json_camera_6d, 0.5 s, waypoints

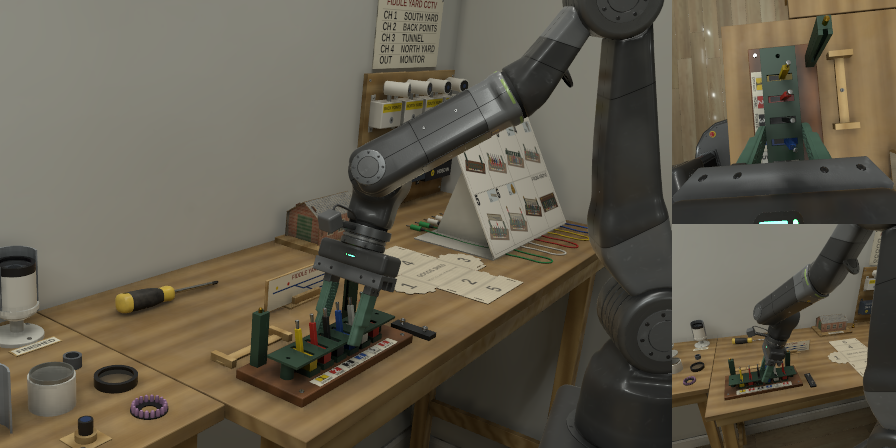R 3 149 1078, -28 96 -1, -81 -23 54, 49. Base. Camera 486, 8 -96 -28
{"arm": {"position": [0.003, 0.149, 1.078], "rotation": [-0.521, -0.159, -0.839, -0.807, -0.229, 0.545], "gripper": 0.049}, "base": [0.000, 0.000, 0.000]}

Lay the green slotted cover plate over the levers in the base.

{"arm": {"position": [0.003, 0.149, 1.078], "rotation": [-0.522, -0.164, -0.837, -0.807, -0.225, 0.547], "gripper": 0.064}, "base": [0.000, -0.001, 0.000]}
